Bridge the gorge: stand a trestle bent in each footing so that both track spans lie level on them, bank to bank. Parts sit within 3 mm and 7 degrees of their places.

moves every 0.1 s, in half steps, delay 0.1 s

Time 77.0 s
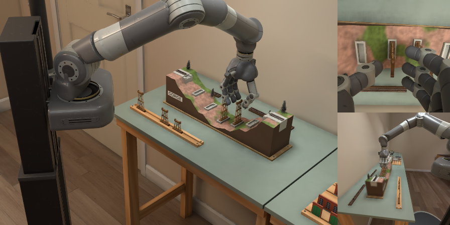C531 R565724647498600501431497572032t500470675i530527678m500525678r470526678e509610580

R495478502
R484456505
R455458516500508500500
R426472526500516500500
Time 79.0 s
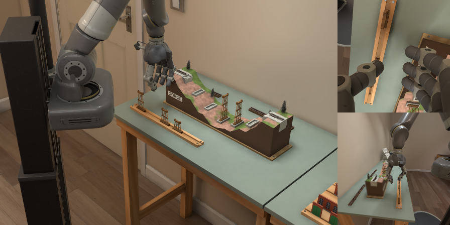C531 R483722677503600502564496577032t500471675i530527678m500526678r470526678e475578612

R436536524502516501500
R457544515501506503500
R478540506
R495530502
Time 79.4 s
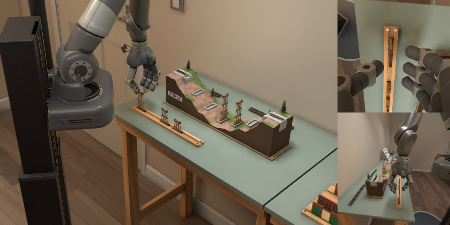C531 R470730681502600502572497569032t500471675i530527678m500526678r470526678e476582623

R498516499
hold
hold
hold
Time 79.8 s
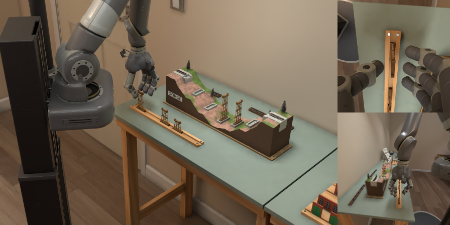C531 R470733681502600502572497569032t500471675i530527678m500526678r470526678e477583625

Rt500515500m500491500
hold
Rm500491500
Rt500506500m500489499
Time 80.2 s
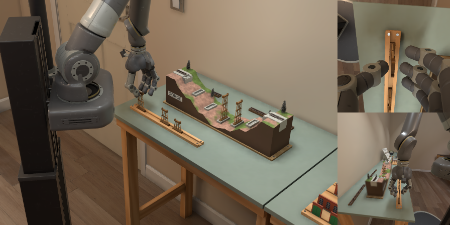C531 R470733681502600502572497570014t500481676i530527678m500519678r470526678e477583625

Rm500490498
hold
Rm500495499
Rt500502500m500493498
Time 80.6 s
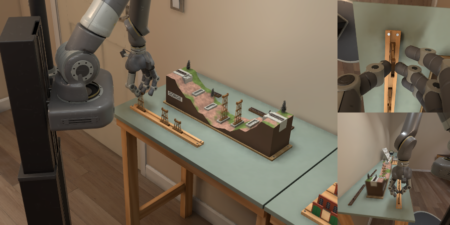C531 R470733681502600502572497570003t500484676i530527678m500511677r470526678e477583624

Rt500503500m500491497
Rt500504500m500489497
Rt500505499m500489496
Rt500507498m500489495
R501498498
R501482498
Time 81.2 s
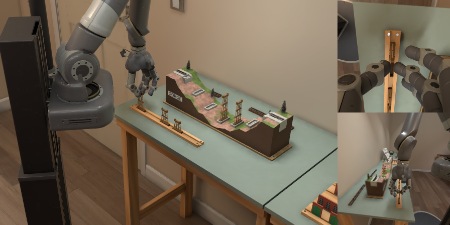C531 R470733681502600502572497570001t500484677i530527678m500508678r470526678e477582624

R503462499
R510440499
R520428497500498500500
R532432495500488500500e485478444
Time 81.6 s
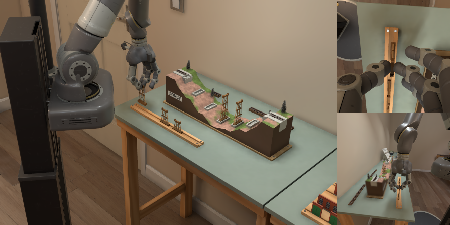C531 R472721681503600503571496570001t500484677i530527678m500509678r470526678e471577615

R547442494500476500500e499488447
R560454494499462502500e513500452
R566466493499450502500e526510457
R571476491500446500500e535516462
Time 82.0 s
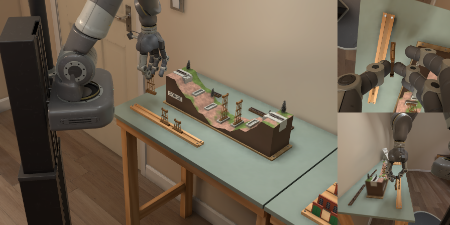C531 R483711680502600503554497584001t500484677i530527678m500509678r470526678e472575606

R574484490498446499500e542520466
R574490490498444499500e546526471
R576494491500444500500e544528474
R576496491500446500500e543530476
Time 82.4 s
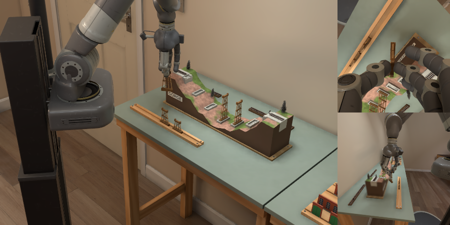C531 R501707678500600503509497600001t500484677i530527678m500509678r470526678e483581597

R574496490498446499500
R574498490498444499500
R574500490498444499500
R574504490500446500500
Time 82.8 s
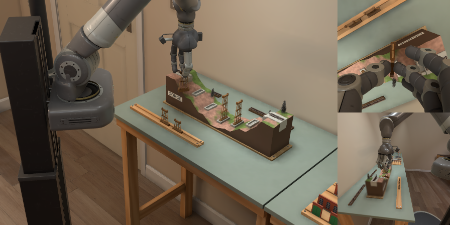C531 R518707675498600502467497594001t500484677i530527678m500509678r470526678e492588592

R574508490500446500500
R574516490499452497500
R570524493499460497500
R558536493501474498500e537544500
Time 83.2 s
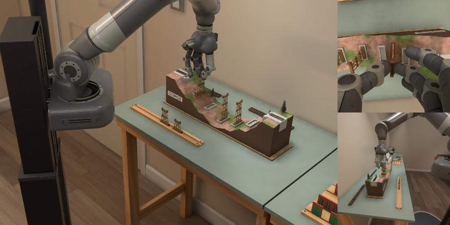C531 R534710673498600501435497576001t500484677i530527678m500509678r470526678e500597591

R547546494501488498500
R527544497
R509536500
R502520501
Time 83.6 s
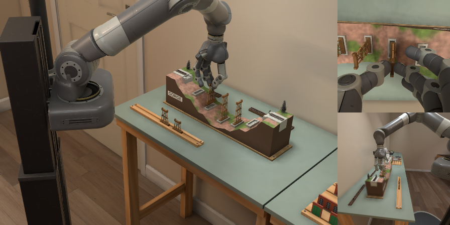C531 R541720673498600502431497572001t500484677i530527678m500509678r470526678e506604592

R498506499500500500500
hold
hold
hold
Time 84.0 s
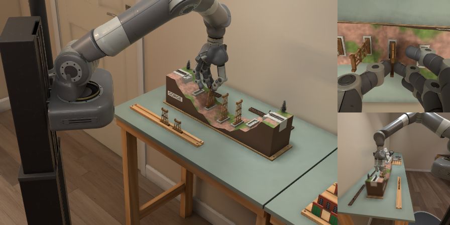C531 R541721673498600501431497572001t500484677i530527678m500509678r470526678e506605592

hold
R503500499498500499500
R502502501497498496500
R499504502
R498506499498500499500
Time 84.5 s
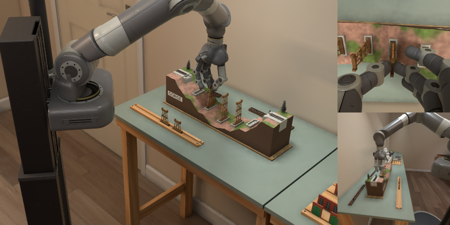C531 R541721673499600500430499572001t500484677i530527678m500509678r470526678e506604593

R501508498
R502510501
R500510500
R500508500
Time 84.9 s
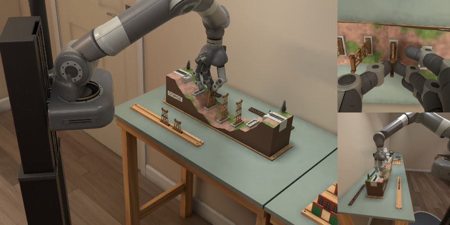C531 R541723673499600500431500572001t500484677i530527678m500509678r470526678e507605594

R500504500
hold
hold
Rt500487499m500507499
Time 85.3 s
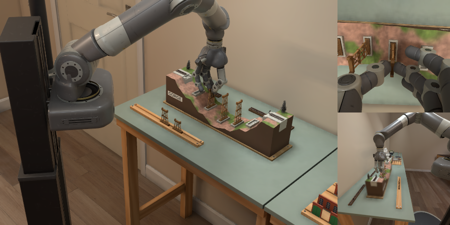C531 R541724673499600500431500572001t500484677i530527678m500509677r470526678e507605594

Rt500490496
Rt500490496m500507499
Rt500487498m500509500
Rt500493501m500511501
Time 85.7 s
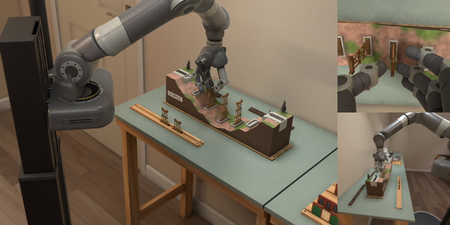C531 R541724673499600500431500572017t500475674i530527678m500515676r470526678e507605594

Rt500497502m500511502
Rt500501502
Rt500502501
Rm500501500
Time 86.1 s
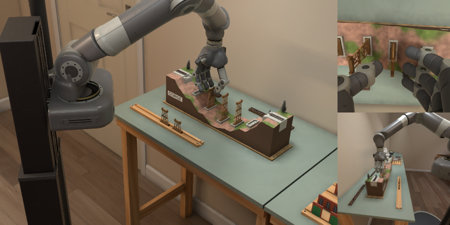C531 R541724673499600500431500572033t500470676i530527678m500526678r470526678e507605594

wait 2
R496480498
R490462497
R477466492500506500500
R465480485500514500500e481476480
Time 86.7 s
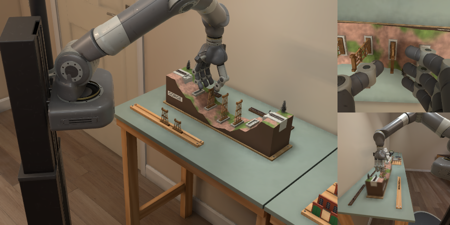C531 R540719672500600500431500572032t500471676i530527678m500526678r470526678e505603593

R457494483502528501500
R455500482502540501500
R455504482501548503500
R454508484501552503500
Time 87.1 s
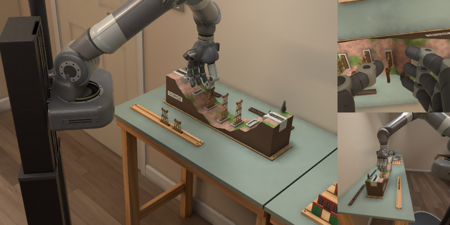C531 R530717668500600501451499587032t500471676i530527678m500526678r470526678e499596589

R457510483500552500500
R457510483500552500500
R457510483502552501500e479480497
R457512483502552501500e479480497
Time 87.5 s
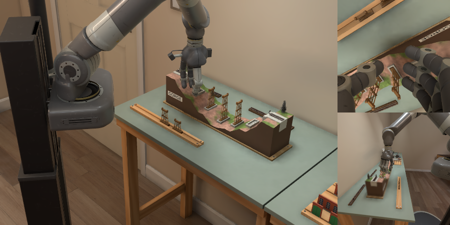C531 R520719665500600502489498599032t500471676i530527678m500526678r470526678e493590589

R458514481502554501500e477478505
R457514483500554500500e475478509
R456514485500552500500e474478513
R457516483502552501500
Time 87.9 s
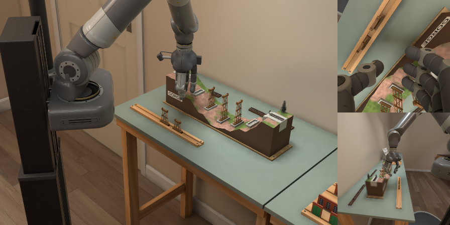C531 R512722662501600502525498597032t500471676i530527678m500526678r470526678e489586591

R459518484502552501500
R459520484500550500500
R460524485500540500500
R464528487500530500500
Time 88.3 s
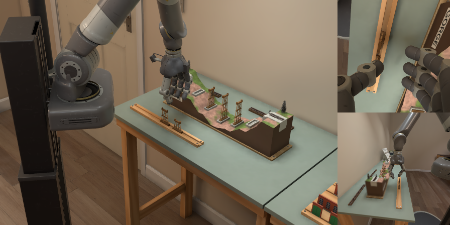C531 R502726658502600502561497579032t500471676i530527678m500526678r470526678e483581595

R472534489500518500500
R479540493
R489538496
R496530498
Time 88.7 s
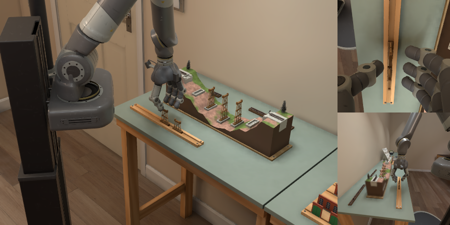C531 R495735656502600502572497569032t500471676i530527678m500526678r470526678e485583603

R500516500
hold
R500500500
hold
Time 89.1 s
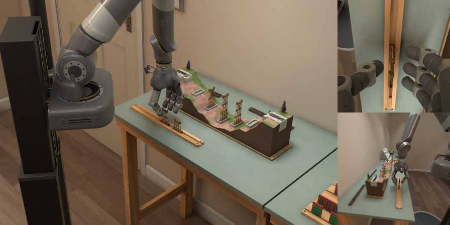C531 R495738656502600502572497569032t500471676i530527678m500526678r470526678e486584604

Rt500510500m500491501
Rt500514500
Rt500513500m500491500
Rm500489498
Rm500490498
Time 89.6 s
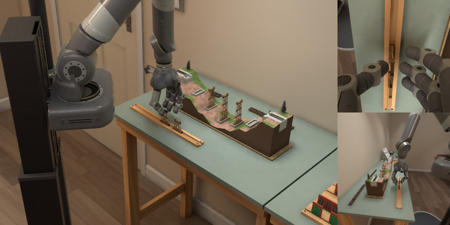C531 R495738656502600502572497570012t500483676i530527678m500518679r470526678e486584605

hold
Rm500495499
Rt500502500m500494498
Rt500503500m500492498
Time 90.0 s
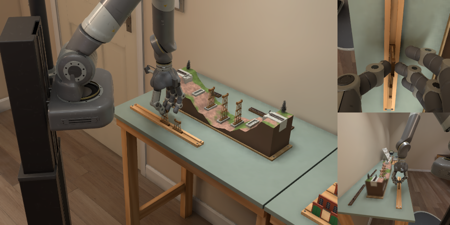C531 R495738656502600502572497570004t500484676i530527678m500511677r470526678e486584604

Rt500505500m500490497
Rt500506499m500490496
Rt500507498m500489495
Rt500508497m500489494
R500498500
R501480498
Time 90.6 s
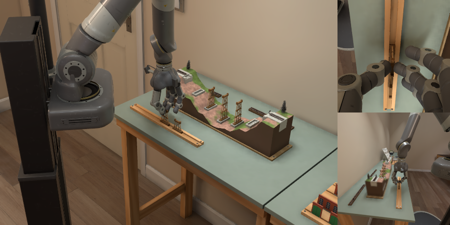C531 R495738656502600502572497570001t500485677i530527678m500509677r470526678e486584604

R504460497e477482467
R517440494500498500500e471476450
R535430490500492500500e470476442
R556436485500478500500
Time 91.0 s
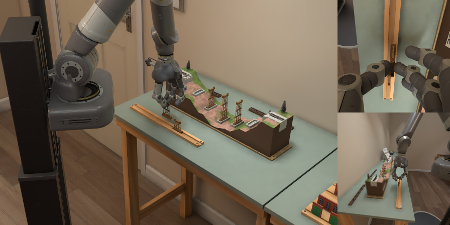C531 R499726654503600502570496571001t500485677i530527678m500509677r470526678e479579595

R570448484499466502500
R579458482499456502500
R582464479499448502500
R585470478500446500500
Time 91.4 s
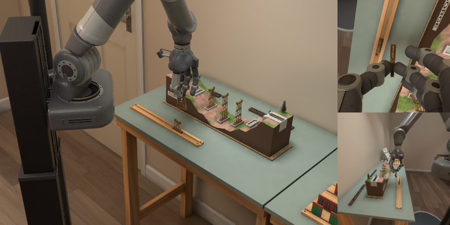C531 R516716650501600503543497590001t500485677i530527678m500509677r470526678e481581583

R585474478500446500500
R585476478498444499500
R584478480498444499500e534536471
R584478480498446499500e535538474
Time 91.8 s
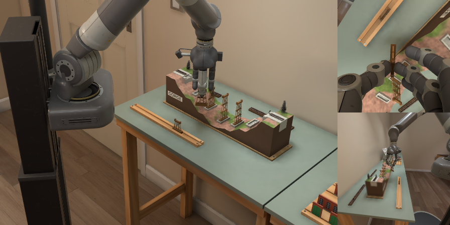C531 R534710646500600503502497600001t500485677i530527678m500509677r470526678e488588575

R585478478498446499500
R585478478498444499500
R584480480498444499500
R587486479498446499500
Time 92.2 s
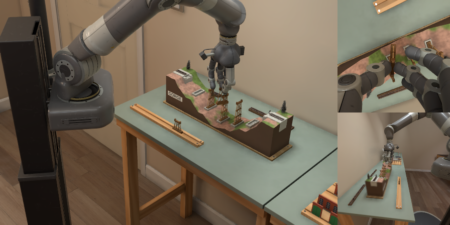C531 R551706641499600502465498594001t500485677i530527678m500509677r470526678e493593572

R587494479498448499500
R584512480499456497500
R577530481499468497500
R558552486499482497500e539552503
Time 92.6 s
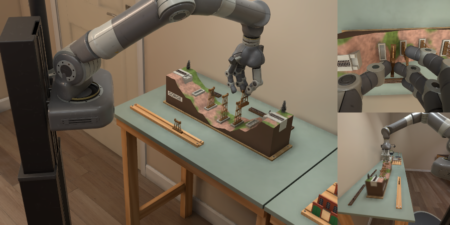C531 R572707636498600501433498574001t500485677i530527678m500509677r470526678e504605574

R537566491
R518558496
R505540498501500498500
R497520501
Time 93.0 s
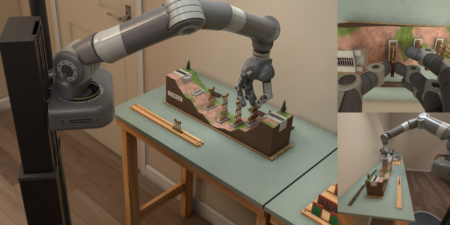C531 R577720635498600501431499572001t500485677i530527678m500509677r470526678e509613574

R498506499
hold
hold
R500502500
R502504501499500497500
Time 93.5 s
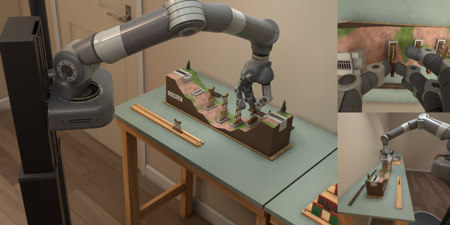C531 R577720635499600501431499572001t500485677i530527678m500509677r470526678e509614574

R502506501
R500506500
R500508500
R500510500
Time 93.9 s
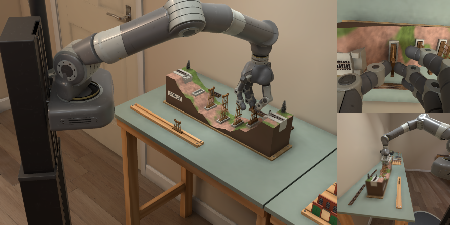C531 R578722635500600500431500572001t500485677i530527678m500509677r470526678e510614574

R499510502
R497510501
hold
hold
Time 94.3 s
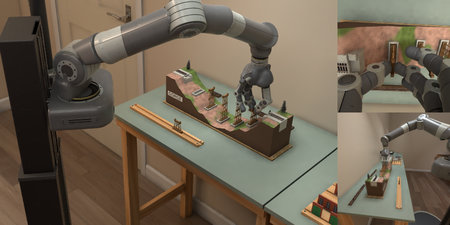C531 R577724635500600500431500572001t500485677i530527678m500509677r470526678e510615574

hold
Rt500487500m500508500
R500500500t500489497m500507499
Rt500490496m500507499
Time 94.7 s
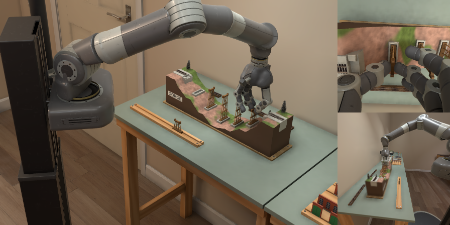C531 R577724635500600500431500572011t500479676i530527678m500513676r470526678e510615574

Rt500487499m500509500
Rt500493501m500512502
Rt500496502m500510502
Rt500501501
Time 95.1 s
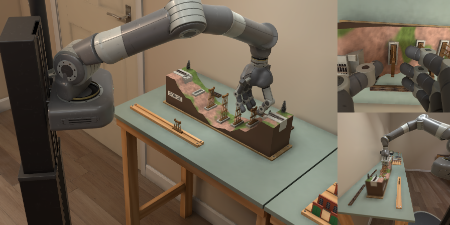C531 R577724635500600500431500572032t500469675i530527678m500524677r470526678e510615574

hold
hold
R498476499
R493452501
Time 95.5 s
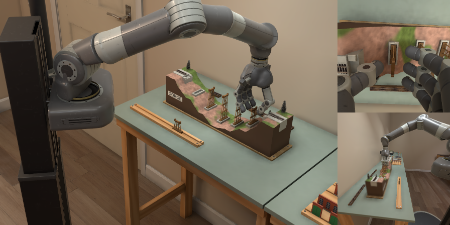C531 R577722635500600500431500572032t500471675i530527678m500526678r470526678e509614574

R471448502500504500500e477466492
R451460505500512500500e472464485
R440478506500524500500
R433494506501536503500
